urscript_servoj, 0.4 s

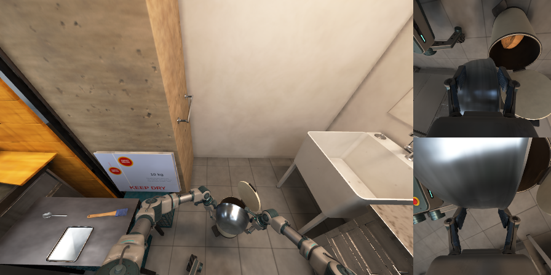R joints 59 32 -90 73 85 -53 -39, 481 -129 564, -8 34 -94, 96 -21 -16, 67. L joints 51 28 -77 68 81 -58 131, 483 101 554, -9 -40 -91, 98 13 -16, 66. Torso joints 282. Base. Camera 128 29 1591, 69 26 -67, 35 -94 0
servoj([1.0335, 0.5572, -1.5760, 1.2789, 1.4793, -0.9312, -0.6892]) # right
rq_move(77) # right
servoj([0.8920, 0.4838, -1.3445, 1.1937, 1.4094, -1.0057, 2.2799]) # left
rq_move(79) # left
set_torso([0.282])
set_base([0.000, 0.000, 0.0000])

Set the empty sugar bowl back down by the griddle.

servoj([1.0414, 0.6312, -1.5958, 1.4951, 1.3039, -0.8400, -0.4775]) # right
rq_move(101) # right
servoj([0.8692, 0.5690, -1.3489, 1.4251, 1.2716, -0.9087, 2.4851]) # left
rq_move(102) # left
set_base([0.000, 0.000, -0.0001])
